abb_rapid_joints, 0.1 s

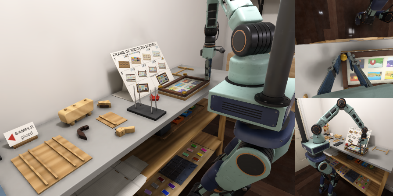R joints 36 45 -18 97 20 41 104, 367 -393 62, 0 1 -100, -20 98 1, 29. Torso joints 385. Base. Camera -167 747 477, 63 -66 -41, -74 -66 -6
MoveAbsJ [36.4,45.4,-17.7,97.5,19.7,40.6,103.9], vmax, fine, tool0;
g_MoveTo 29.1;
Set_torso [384.6];
Set_base [0.0,0.0,0.0];

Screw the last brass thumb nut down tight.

MoveAbsJ [36.6,45.4,-17.7,97.6,20.1,40.5,104.3], vmax, fine, tool0;
g_MoveTo 34.3;
Set_base [0.0,0.2,0.0];
